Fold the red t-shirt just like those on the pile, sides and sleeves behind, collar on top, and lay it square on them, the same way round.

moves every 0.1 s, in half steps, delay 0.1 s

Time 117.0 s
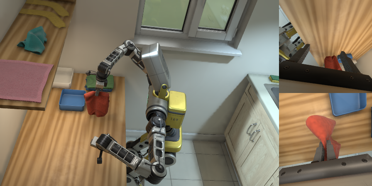C540 R472807595485599499495500600009e514752659 L489815495492586550405478523090e558786443

hold
hold
hold
hold
hold
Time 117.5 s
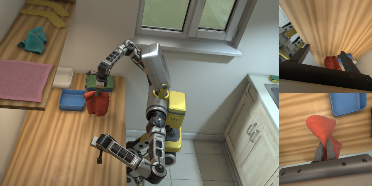C540 R472807595485599499495500600009e514752659 L489815495492586550405478523090e558786443

hold
hold
hold
hold
hold
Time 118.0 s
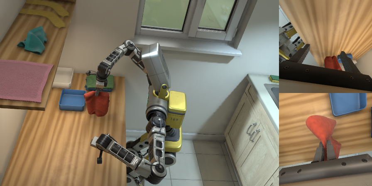C540 R472807595485599499495500600009e514752659 L489815495492586550405478523090e558786443

hold
hold
hold
hold
hold
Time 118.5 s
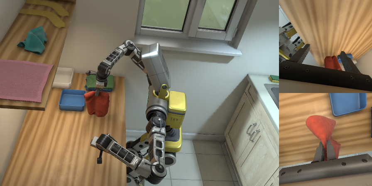C540 R472807595485599499495500600009e514752659 L489815495492586550405478523090e558786443

hold
hold
R502492508500504500500 L499498509
R503486518497510501500e515488514 L497498517
R503482525497514501500 L496498523
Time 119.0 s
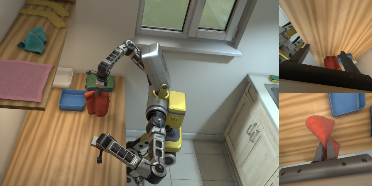C540 R472805597485599499499501600009e515751661 L489815497492586550405478523090e557786443

R503480525497514501500 L496498523
R504480524497514501500 L496496523
R503480525497514501500 L495496525501500498503
R502482527497514501500 L496498526
R501482529497516501500 L496498526
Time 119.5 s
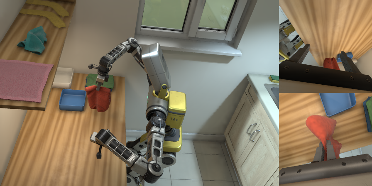C540 R473800604484599498512504599009e520750666 L487814504493586550405479523093e553785443

R503482530497516501500 L496498526502500501500
R503482530497516501500 L495498527
R500482531497518501500 L495498527
R500484531496518500500 L495496527
R499486532496518500500 L494496529
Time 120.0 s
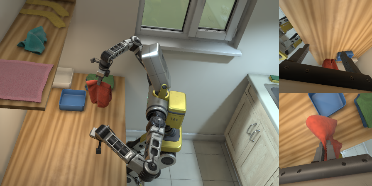C540 R473796612483598498527507596008e525749671 L486813511492586551405478522093e548784444

R501488533497518501500 L494498529500500500503
R501490533497518501500 L496498530
R498492534496518502500 L496498530
R498494534496518502500 L495498532
R497496536496518502500 L495498532503500499500
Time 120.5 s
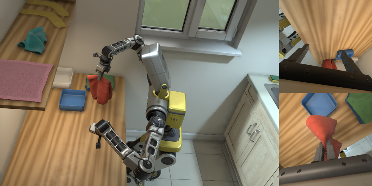C540 R473793621481598497542511590008e529750677 L485813519493586551405478522096e542783445

R497498536495518504500 L495498532
R496498537497518505500 L496498530
R493498538497520505500 L495498532
R493498538495520504500 L495500532500500500503
R493498538495518504500 L497500533
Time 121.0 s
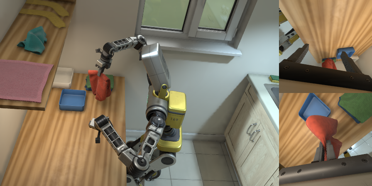C540 R472793631477597497556516581008e535753683 L483812527493585552405479522097e535782448

R492498540495518504500e522506518 L497498533502500501500
R490498540495520504500e523504516 L497498533
R490498540497520505500 L497500533e477488512
R490498540496520507500 L496500535
R490498540494518506500 L497500533
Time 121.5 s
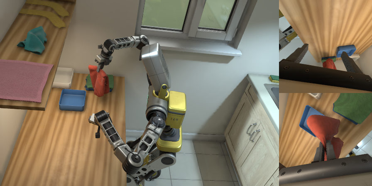C540 R469792641472596497568522570008e540755687 L482812536492585552405478522099e528779451

R490498540495518504500 L497500533501500498503
R490500540495520504500 L497500533
R488500539497520505500 L495500532
R487498541495520504500 L497500533
R488498539495518504500 L497500533501500498500
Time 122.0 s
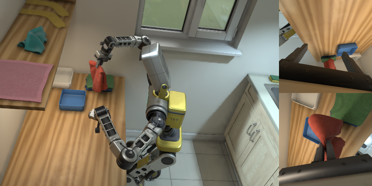C540 R467792651468595498577527557008e543757690 L481812544493585553405479522102e522778454

R488500539496518507500 L497500533
R486500538496518507500 L497502533
R486498538495518504500 L497502533499500497503
R486498538495518504500 L497502533
R485500537496518507500 L498500531
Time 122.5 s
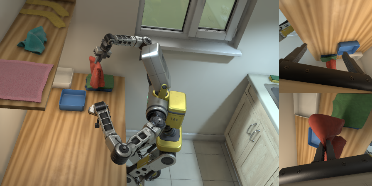C540 R463792663463593500585534541008e546760692 L480813554495585553404481522105e513777461

R484500539497516510500 L498500531
R482500538498514511500 L498502531
R479502539498514511500 L498502531501500498500
R477502538498514511500 L498502531
R477502538497514510500 L498502531
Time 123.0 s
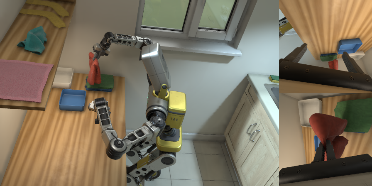C540 R457792673455589503586543528008e548763694 L480813563496585553404481522105e507775467

R476502537497514510500e502500501 L497502528
R474502536498514511500 L497502528499500497500
R474502531498512511500 L499502529499500497503
R475506530498512508500 L500504528
R475504530498512508500 L498502527
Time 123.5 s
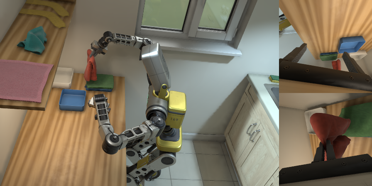C540 R451793682448585507585550517008e547764694 L479814570497585553404483522108e502774473

R475504527499512509500 L498502527
R474504524498512511500 L498502527e488490521
R476506521497510510500 L499502525501500498500
R475506518498508511500 L499502525
R474506517498508511500 L497502524
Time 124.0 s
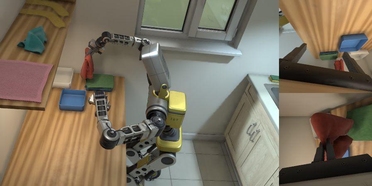C540 R444795688442581510581558508008e545765694 L478814577498585553404483522108e499773479

R473508514500506512500 L498502522
R472508511500506512500 L498502522
R475508511499504509500 L499504521499498497500
R484506507499502506500 L500502512
L500500504500500500500
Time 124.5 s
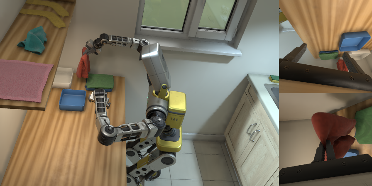C540 R437797691436576512577564504008e543767694 L478815583498585553404484522108e496773484

hold
hold
hold
hold
R500498500 L501500498
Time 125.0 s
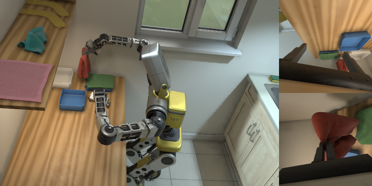C540 R437797691436575512576565504008e543767694 L478815583498585553404484522108e496773484

hold
hold
hold
hold
hold
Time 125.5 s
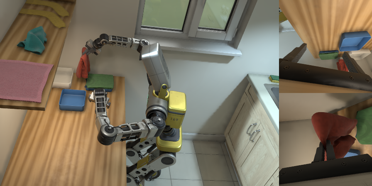C540 R437797691436575512576565504008e543767694 L478815583498585553404484522108e496773484

hold
hold
hold
hold
hold
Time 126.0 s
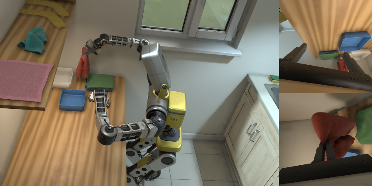C540 R437797691436575512576565504008e543767694 L478815583498585553404484522108e496773484

hold
hold
hold
hold
hold
